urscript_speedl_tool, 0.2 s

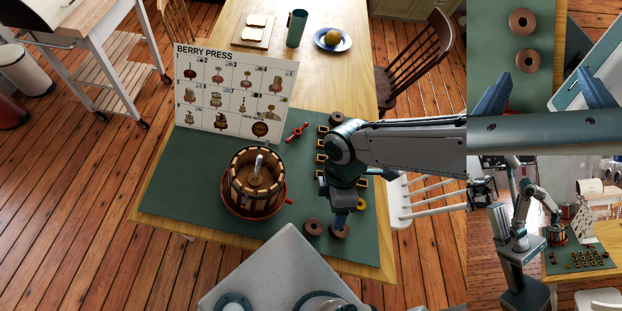R 252 560 157, 18 94 -30, -11 -28 -95, 77. Base. Head 52 61. Camera 763, 0 87 49, 100 0 0

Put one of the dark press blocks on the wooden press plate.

speedl(in_tool([0.073, -0.021, 0.087, 0.00, 0.15, 0.71]), a=5)
rq_move(77)
set_base([0.000, 0.000, 0.00])
set_head([0.00, 0.00])
